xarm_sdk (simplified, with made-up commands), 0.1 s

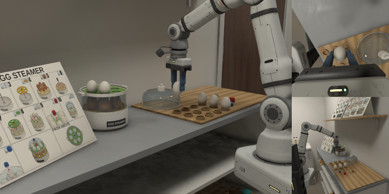R 209 -428 130, -1 1 -100, 15 -99 -1, 42. Base. Camera 998 974 477, -41 -88 -24, -91 42 0
arm.set_servo_cartesian([208.8, -427.6, 129.8, -179.6, 0.2, 8.6])
arm.set_gripper_position(323)
base.move(0.0, 0.0, 0.0)

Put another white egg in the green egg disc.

arm.set_servo_cartesian([262.8, -439.3, 144.6, -179.9, -0.2, 14.6])
arm.set_gripper_position(287)
base.move(0.1, -0.1, 0.0)
